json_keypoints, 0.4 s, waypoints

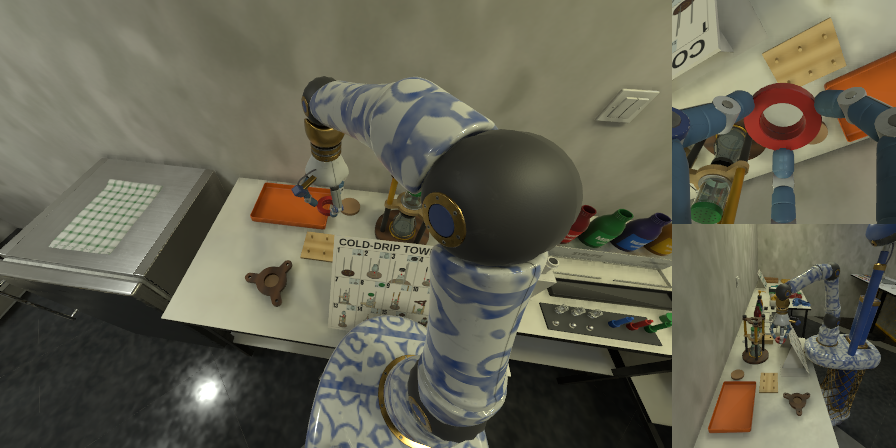R 420 238 309, 0 0 -100, 84 54 0, 49, tips 0 -33 146, 29 17 146, -28 16 146. Base. Head 8 53. Camera 13 161 774, 59 8 -80, 14 -99 0
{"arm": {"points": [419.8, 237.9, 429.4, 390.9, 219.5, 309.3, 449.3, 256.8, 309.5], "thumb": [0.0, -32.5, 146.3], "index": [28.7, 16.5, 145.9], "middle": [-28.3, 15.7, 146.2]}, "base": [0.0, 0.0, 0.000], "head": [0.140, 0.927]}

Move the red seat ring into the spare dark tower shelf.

{"arm": {"points": [354.6, 339.1, 346.6, 327.1, 338.0, 226.6, 381.7, 341.6, 226.5], "thumb": [0.0, -15.8, 140.7], "index": [11.6, 3.5, 138.9], "middle": [-9.8, 2.3, 138.1]}, "base": [-0.1, 0.0, 0.000]}
